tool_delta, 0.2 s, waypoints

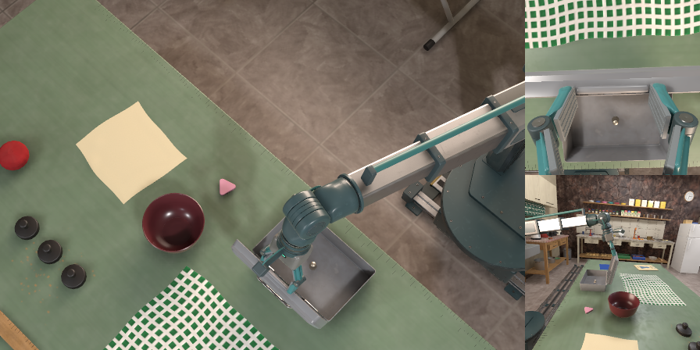R -12 1647 467, -24 94 -25, -72 0 70, 70. Camera 1877, -3 92 39, 100 3 0

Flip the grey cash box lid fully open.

R504500503500500500511
